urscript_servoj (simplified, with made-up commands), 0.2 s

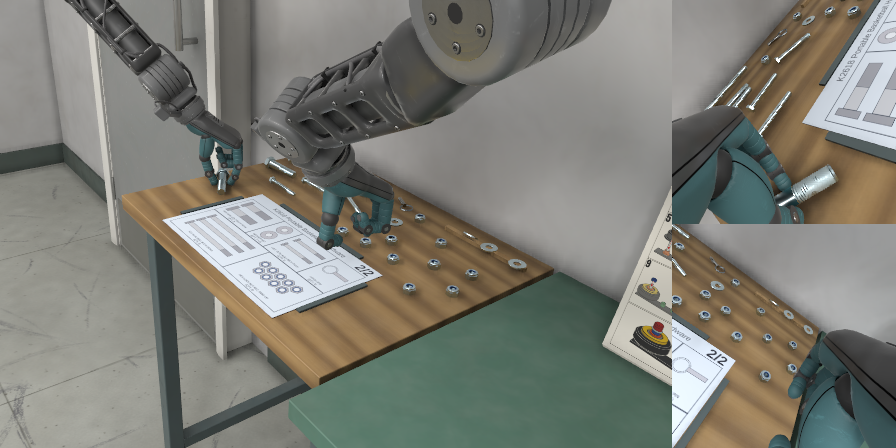R joints 11 74 -88 137 -26 -64 100, 213 -236 128, 0 0 -100, 100 3 0, 22, tips 16 21 106, 17 73 108, 6 43 74, -10 40 66. L joints -2 65 -63 107 -16 -22 66, 282 267 15, 0 1 -100, -86 50 0, 7, tips 15 -31 125, 15 -63 125, 6 -43 74, -10 -40 66. Torso joints 531. Base. Camera -296 -847 568, 55 70 -46, 80 -59 5
right: servoj([0.1966, 1.2911, -1.5380, 2.3828, -0.4624, -1.1167, 1.7492])
right: rq_move(196)
right: set_thumb([0.016, 0.021, 0.106])
right: set_index([0.017, 0.073, 0.108])
right: set_middle([0.006, 0.043, 0.074])
right: set_ring([-0.010, 0.040, 0.066])
left: servoj([-0.0309, 1.1299, -1.0958, 1.8711, -0.2820, -0.3787, 1.1549])
left: rq_move(235)
left: set_thumb([0.015, -0.031, 0.125])
left: set_index([0.015, -0.063, 0.125])
left: set_middle([0.006, -0.043, 0.074])
left: set_ring([-0.010, -0.040, 0.066])
set_torso([0.531])
set_base([0.000, 0.000, 0.0000])

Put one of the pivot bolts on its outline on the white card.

right: servoj([0.1969, 1.2919, -1.5377, 2.3831, -0.4619, -1.1162, 1.7491])
right: rq_move(194)
right: set_index([0.016, 0.073, 0.108])
right: set_middle([0.006, 0.043, 0.075])
left: servoj([-0.0314, 1.1279, -1.0950, 1.8692, -0.2840, -0.3779, 1.1557])
left: rq_move(255)
left: set_thumb([0.015, -0.037, 0.125])
left: set_index([0.015, -0.058, 0.125])
set_base([0.000, 0.000, -0.0004])
